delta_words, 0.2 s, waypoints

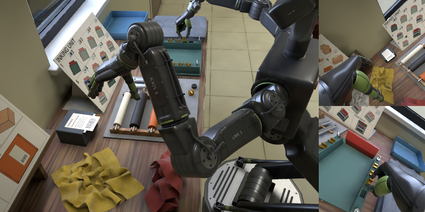R 97 746 1362, 12 97 -20, -98 14 12, 6, tips 15 33 124, 15 62 125, 7 45 62, -10 42 56, -22 42 51. L -143 500 607, -1 100 0, 96 1 -29, 96, tips 15 12 123, 21 -106 124, 4 -106 125, -13 -107 122, -28 -104 102. Base. Camera 829, -3 67 74, 100 5 0

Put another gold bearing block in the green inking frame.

R left 2 down 4 away 3 tipaway 1 close 6t501515495i503484495m500500501r500500500l500500500 L right 0 B500500500
